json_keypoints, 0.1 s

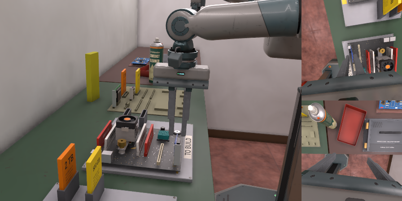R 474 -296 271, 0 0 -100, 0 -100 0, 128. L 372 679 103, 0 0 -100, 99 13 0, 19. Base. Camera 265 1342 411, 25 -91 -33, -96 -27 3
{"right": {"points": [474.6, -295.5, 390.8, 474.3, -221.6, 270.7, 474.3, -369.6, 270.9]}, "left": {"points": [373.0, 678.6, 223.2, 392.0, 681.4, 103.2, 353.0, 676.3, 103.3]}, "base": [0.0, 0.0, 0.000]}

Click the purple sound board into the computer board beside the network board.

{"right": {"points": [474.8, -295.7, 390.6, 474.5, -221.7, 270.6, 474.4, -369.7, 270.6]}, "left": {"points": [394.7, 643.8, 232.5, 413.3, 646.5, 112.4, 374.4, 641.5, 112.6]}}
